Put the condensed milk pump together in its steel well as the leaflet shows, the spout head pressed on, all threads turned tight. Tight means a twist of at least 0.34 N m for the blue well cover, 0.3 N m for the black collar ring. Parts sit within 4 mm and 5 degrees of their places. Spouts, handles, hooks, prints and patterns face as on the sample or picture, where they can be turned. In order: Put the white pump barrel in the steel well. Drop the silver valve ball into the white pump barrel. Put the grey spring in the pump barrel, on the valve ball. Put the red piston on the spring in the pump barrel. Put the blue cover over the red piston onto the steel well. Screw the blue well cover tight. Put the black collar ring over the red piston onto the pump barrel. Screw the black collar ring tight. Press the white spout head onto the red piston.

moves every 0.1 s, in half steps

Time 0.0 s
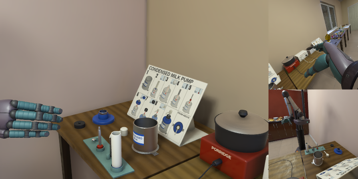C519 R448565395571541557570465438096t515488623i521606624m504606625r487607622l472604602e399470380

hold
B504500496
B516501486
B532501473
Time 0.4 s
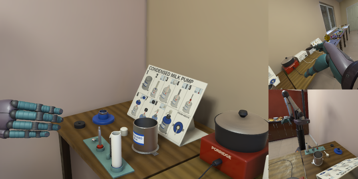C519 R449564394573541555568465436096t515488623i521606624m504606625r487607622l472604602e400470381

B546501462
B555500454
R503500503 B559500450
B558500451
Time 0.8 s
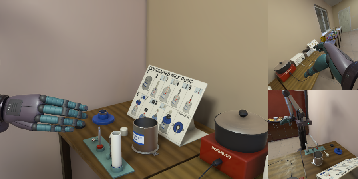C519 R464565401580541545559465427096t515488623i521606624m504606625r487607622l472604602e411470392

B551501456
B541501465
B526501477
B511500490
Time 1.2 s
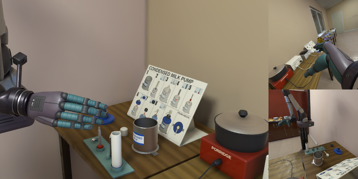C519 R474565403583541537552465422096t515488623i521606624m504606625r487607622l472604602e421470400

hold
hold
hold
hold
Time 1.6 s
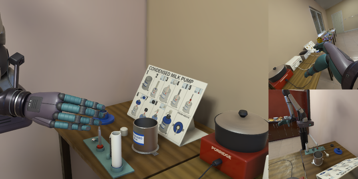C519 R472565402583541537552465422096t515488623i521606624m504606625r487607622l472604602e421469400

hold
hold
hold
hold
Rm500499500
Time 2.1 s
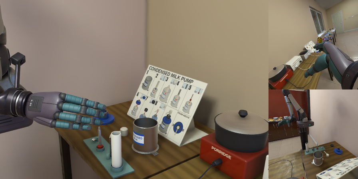C519 R473565402583541537552465422096t515488623i521606624m504606625r487607622l472604602e421470400

Ri498500500m500485500r500492501l500499501
Ri496500500m500453485r500462496l502480507
Ri495500500m501445465r502437471l505448498
Rm502457453r502446450l507437471
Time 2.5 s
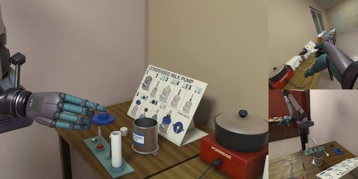C519 R473565402583541537552465422077t515488623i517605624m505554602r488554607l475567607e421470400

Ri498500500m502481463r502472451l505457452
Rr501495472l502486460
Rl500500482
Rr500501497l500501496
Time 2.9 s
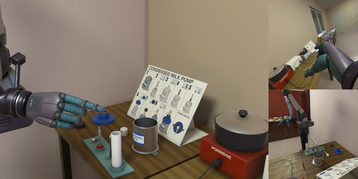C519 R473565402583541537552465422071t515488623i516605624m506543575r490540568l478539561e421470400

R509500504500498500500t500511501i499489501r500500498l501500498
R530502510500496503500
R554510518501490506500t500514501i500486501
R577518528500482510500t500512500i500487500
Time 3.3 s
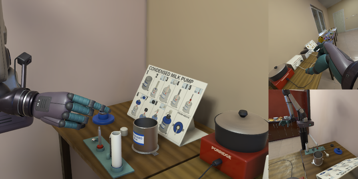C519 R478565404581542540555466424051t515501624i515592625m506543574r490540566l479539560e423469402

R586526538499476514500i500493500
R589532545498472519500t500512500i500488500m500500499r500500499l500501499
R585536550498470519500t500504500i500497500m500501500r500501500l500501500
R580540556497468520500t500513499i501486499m500500499r500500499l500500499
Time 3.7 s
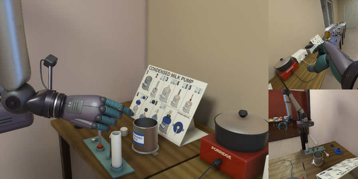C519 R491571411570549551569471434035t515512624i515581625m506544574r490540566l479539559e429469406

R572544560495468519500t500499500i500502500m500500501r500500501l500500501e538514509
R565548567495468519500t500498500i500503500
R557550571494468518500t500495500
R546552575494468518500
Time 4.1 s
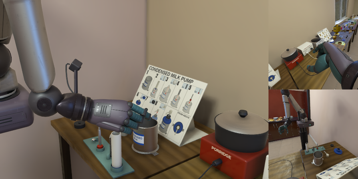C519 R501579422554557561583478448036t515512624i515582625m506543575r490540566l478539560e436472407

R534554581494468518500
R521556584491470518500
R507556586491470518500
R494556586489470517500
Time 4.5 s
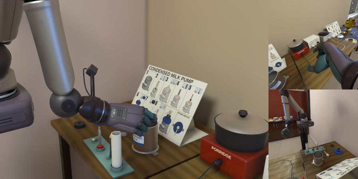C519 R504588436537565567592485464036t515512624i515582625m506543575r490540566l478539560e444475410

R483554585491470516500
R474554583489470514500e538520516
R464552581489470514500e534518518
R457548580486470515500e531516521
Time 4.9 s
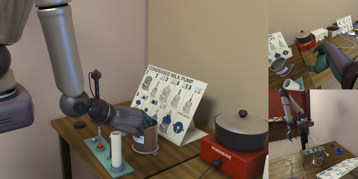C519 R500597449520571567598491480036t515511624i515582625m506543575r490540566l478539560e450479413

R448546578486470515500e529514527
R443544575486470512500
R438542571486472512500
R437540565487476510500
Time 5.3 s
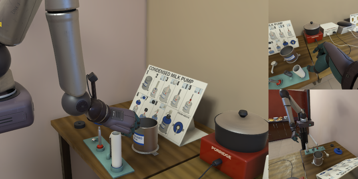C519 R491605461504577564600497497036t515511624i515582625m506543575r490540566l478539560e455481417

R444534558491482508500
R454528543494488505500
R468520529
hold
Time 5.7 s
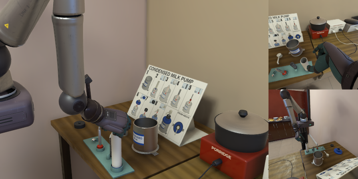C519 R484610468498579561600500503036t515511624i515582625m506543575r490540566l478539560e460484422

hold
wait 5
R496498499
hold
hold
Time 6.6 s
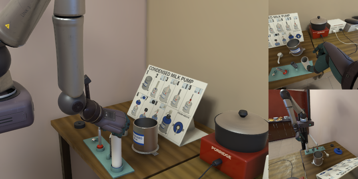C519 R483610468498579561600500503036t515511624i515582625m506543575r490540566l478539560e460484423

hold
hold
R498512509
R500528520e530534503
R500544533
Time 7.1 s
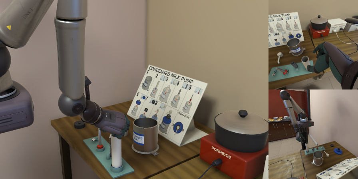C519 R483611469498579561600500503036t515511624i515582625m506543575r490540566l478539560e462486423

R500552540
R498554542
R496550538
R497540530
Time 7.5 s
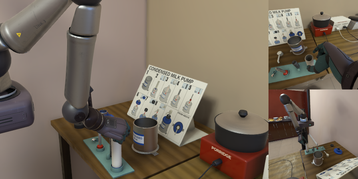C519 R483621476498579561600500504036t515511624i515582625m506543575r490540566l478539560e470496427

R496530522
R497518513
hold
hold
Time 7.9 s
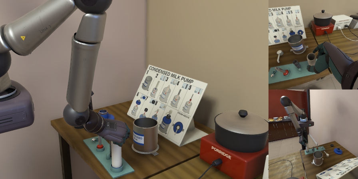C519 R483624478498579561600500504036t515511624i515582625m506543575r490540566l478539560e474500430

Rt500507500i500494500
Rt500513500i500488500
Ri500488500
Rt500510500i500488500
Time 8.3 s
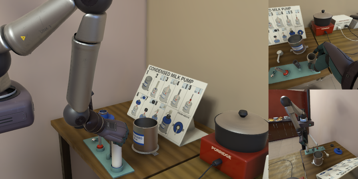C519 R483624479498579561600500503020t515522624i515572625m506543575r490540566l478539560e474500430

Rt500499500i500499500
Rt500506499i501492498m500500498r500500498l501500498
Rt501515496i502485495m500500497r500500497
Rt502520494i503481494m500500497l501500497
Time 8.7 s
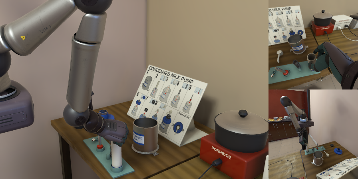C519 R483624478498579561600500503019t515522624i515569625m506543573r490540564l479539558e474500430

Rt502520495m500500497r500500497l501500497
Rt502521495i503480495m500500497r500500497
Rm500500497r500500497l500500498
Rm500500497r500500497l500500498
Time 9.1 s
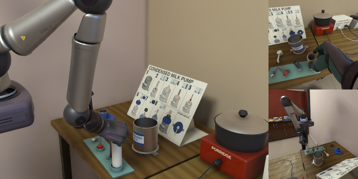C519 R483624479498579561600500503018t515523624i517569625m506543568r490540561l479539555e474500430

Rm500500497l500500498
Rm500500497r500501497l500501498
hold
R497488500m500500497r500501498l500501498
R497468500e479468494
R503442500500502500500e458438496
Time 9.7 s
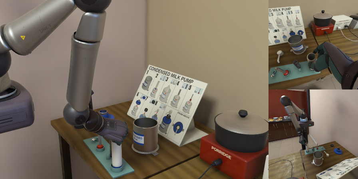C519 R483622479498579561600500503018t515523624i517569625m506544564r490541557l478541552e473499430

R514418501500506500500m500501499r500501499l500501499e437410500
R532400507500512500500e418392515
R555392514500520500500e404388530
R572394527500526500500t503521495i501480494m500501499r499501499
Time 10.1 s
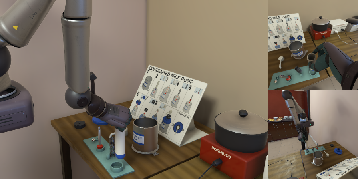C519 R488609479501579561600500498018t515523624i517569625m506544563r490542557l478542551e462483431

R585400540500532500500e404410580
R579414548500530500500e412428619
R565432550500526500500e420450645
R549446548500520500500e424468653
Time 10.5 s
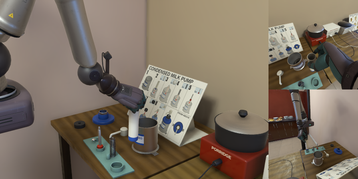C519 R501595486510580560598501482019t517523624i514569625m506545562r490542556l478542551e448471447

R542456544501518498500e427484645
R539460545501516498500e426496637
R532464550500516497500e423508637
R529466557498516499500e418518637
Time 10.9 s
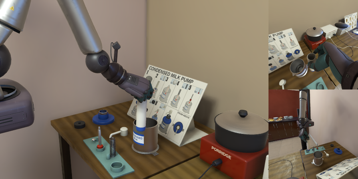C519 R508588493516579559596501473019t517523624i514569625m506545562r490542556l478542551e436469469

R525470562498516499500e417524628
R521474569498518499500t500521494r500501500e414534623
R515482582500522497500e403552630
R509490597501524498500e395568634
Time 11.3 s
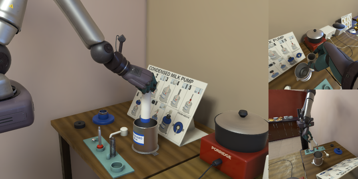C519 R512585504521580557593501464019t516523624i514569625m506545562r490543556l478542551e423474489

R501508601501524498500e397586632
R494528594500522497500e405598621
R489542567500516497500e430596598
R491546538501510498500e454582573
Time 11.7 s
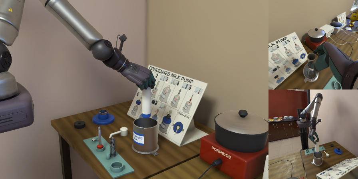C519 R512588519529579554588500453019t516523624i514569625m506545562r490543556l478542551e408488509

R495534514500506500500e476556545
R499520502e489532524
Re496514509
hold
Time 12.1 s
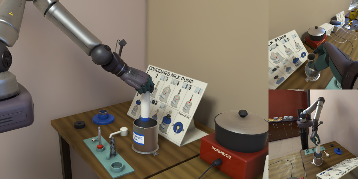C519 R511592521530579553587500451019t515523624i514569625m506545562r490543556l478542551e405495514

hold
hold
hold
hold
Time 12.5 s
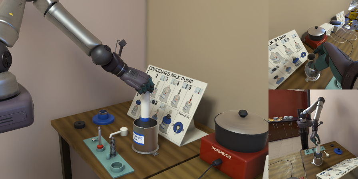C519 R511592521530580553587500451019t515523624i514569625m506545562r490543556l478542551e405495514

R499498494
hold
hold
R501498496
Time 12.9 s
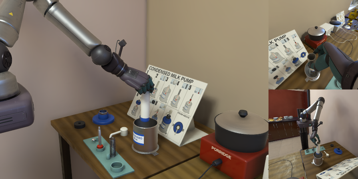C519 R511592521530580553587500451019t515523624i514569625m506545562r490543556l478542551e405495514

Rt500521494
hold
hold
R501512498
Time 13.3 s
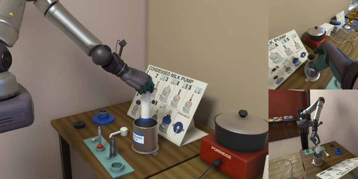C519 R511592521530580553587500451019t514523624i514569625m506545562r490543556l478542551e406495514

R500530500e497544528
R500558500e492580547
R500578500e486612557
R500594497e482636559
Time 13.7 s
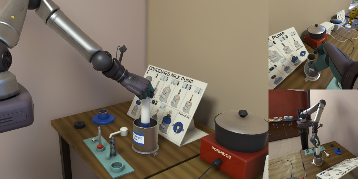C519 R512600522530580553587500451019t514523624i514569625m506545562r490543556l478542551e405505520

R500598497e480646553
R499588494e476634542
R499570494e475616529
R499552494
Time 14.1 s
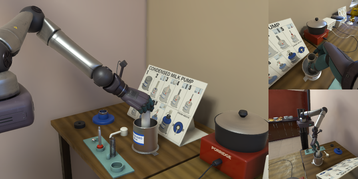C519 R512614522530580553587500451019t514523624i514569625m506545562r490543556l478542551e401526527

R498538496
R500530497e491552506
R500526497e486550505
R500526497
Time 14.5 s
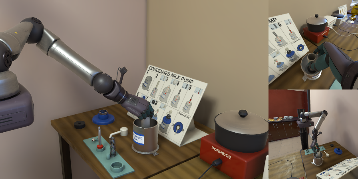C519 R512620522530580553587500451019t514523624i514569625m506545562r490543556l478542551e399536529

R500522497
hold
hold
hold
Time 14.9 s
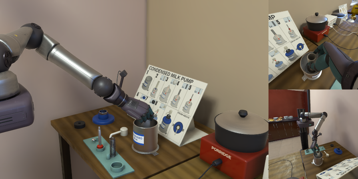C519 R512623522530579553587500451019t515523624i514569625m506545562r490543556l478542551e399540529

hold
Rt500511498i502490498e492516501
R498496496t499500500i500499500
R496478492t500498500i500502500
